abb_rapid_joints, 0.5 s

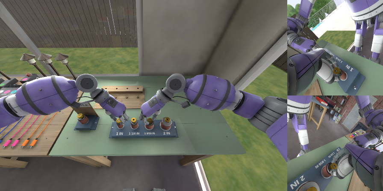R joints 83 40 -76 108 95 -67 -51, 379 -32 96, 0 -1 -100, -35 94 -1, 17, tips 15 31 124, 24 63 125, 6 63 125, -10 40 61. L joints 82 54 -74 110 103 -69 -64, 378 124 95, 0 1 -100, 35 94 1, 22, tips 17 -29 124, 24 -66 125, 5 -65 124, -10 -43 56. Torso joints 463. Base. Head 0 48. Camera 150 0 529, 67 0 -74, 0 -100 0
T_ROB_R: MoveAbsJ [83.4,40.2,-75.9,108.2,95.5,-67.1,-51.1], vmax, fine, tool0;
T_ROB_R: g_MoveTo 16.6;
T_ROB_R: Set_thumb [14.6,31.4,123.7];
T_ROB_R: Set_index [24.1,63.2,125.0];
T_ROB_R: Set_middle [5.6,62.9,124.6];
T_ROB_R: Set_ring [-9.6,40.2,60.5];
T_ROB_L: MoveAbsJ [82.1,54.1,-74.3,109.8,103.1,-69.0,-63.8], vmax, fine, tool0;
T_ROB_L: g_MoveTo 22.3;
T_ROB_L: Set_thumb [16.6,-28.6,124.0];
T_ROB_L: Set_index [23.8,-66.3,124.6];
T_ROB_L: Set_middle [5.3,-65.5,124.3];
T_ROB_L: Set_ring [-10.2,-42.9,55.9];
Set_torso [463.1];
Set_base [0.0,0.0,0.0];
Set_head [-0.1,48.0];

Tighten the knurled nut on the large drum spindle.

T_ROB_R: MoveAbsJ [67.9,45.1,-66.8,130.4,45.4,-67.0,24.5], vmax, fine, tool0;
T_ROB_R: g_MoveTo 2.2;
T_ROB_R: Set_thumb [16.4,42.2,120.8];
T_ROB_R: Set_index [22.9,58.7,123.8];
T_ROB_R: Set_middle [5.8,58.9,122.7];
T_ROB_R: Set_ring [-9.6,41.1,57.5];
T_ROB_L: MoveAbsJ [67.6,64.3,-66.3,132.2,56.6,-53.5,13.8], vmax, fine, tool0;
T_ROB_L: g_MoveTo 21.0;
T_ROB_L: Set_thumb [17.4,-30.1,123.8];
T_ROB_L: Set_index [23.7,-65.1,124.6];
T_ROB_L: Set_middle [5.3,-65.1,124.1];
T_ROB_L: Set_ring [-10.2,-42.2,56.5];
Set_base [-0.2,0.2,0.0];
